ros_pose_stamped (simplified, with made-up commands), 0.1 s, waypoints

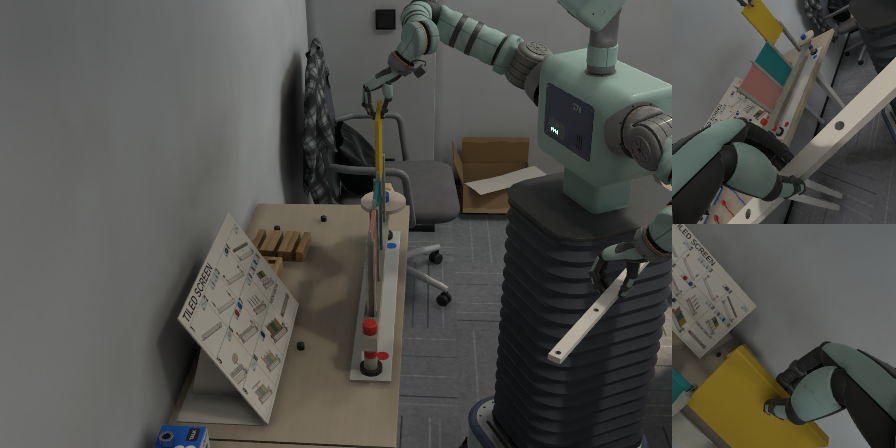R 472 -191 443, 1 1 -100, 92 -39 1, 5, tips 13 30 105, 18 48 106, 4 47 106. L 301 499 332, 0 0 -100, -54 84 0, 17, tips 12 -27 106, 18 -56 105, 4 -57 107. Base. Camera 1122 1447 1146, -27 -83 -49, -94 33 -4
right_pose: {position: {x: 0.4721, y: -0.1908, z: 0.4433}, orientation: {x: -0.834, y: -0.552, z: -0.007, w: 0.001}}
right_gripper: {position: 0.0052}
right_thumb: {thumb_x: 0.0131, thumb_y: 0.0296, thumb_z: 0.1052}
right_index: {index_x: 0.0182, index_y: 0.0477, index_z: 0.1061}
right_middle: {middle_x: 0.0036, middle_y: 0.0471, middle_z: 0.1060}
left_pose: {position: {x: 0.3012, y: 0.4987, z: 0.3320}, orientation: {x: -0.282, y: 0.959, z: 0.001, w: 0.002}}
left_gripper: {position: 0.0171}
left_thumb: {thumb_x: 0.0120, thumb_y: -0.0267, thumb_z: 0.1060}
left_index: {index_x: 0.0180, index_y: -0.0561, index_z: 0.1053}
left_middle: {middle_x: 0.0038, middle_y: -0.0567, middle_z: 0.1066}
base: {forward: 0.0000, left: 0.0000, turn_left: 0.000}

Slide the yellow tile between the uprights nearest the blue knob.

right_pose: {position: {x: 0.4722, y: -0.1913, z: 0.3639}, orientation: {x: -0.834, y: -0.552, z: -0.007, w: 0.002}}
right_gripper: {position: 0.0000}
right_thumb: {thumb_x: 0.0124, thumb_y: 0.0438, thumb_z: 0.1005}
right_index: {index_x: 0.0178, index_y: 0.0421, index_z: 0.1035}
right_middle: {middle_x: 0.0040, middle_y: 0.0395, middle_z: 0.1028}
left_pose: {position: {x: 0.3011, y: 0.4984, z: 0.3326}, orientation: {x: -0.282, y: 0.959, z: 0.001, w: 0.002}}
left_gripper: {position: 0.0033}
left_thumb: {thumb_x: 0.0130, thumb_y: -0.0415, thumb_z: 0.1017}
left_index: {index_x: 0.0184, index_y: -0.0496, index_z: 0.1036}
left_middle: {middle_x: 0.0040, middle_y: -0.0483, middle_z: 0.1037}
base: {forward: -0.0002, left: -0.0002, turn_left: 0.001}
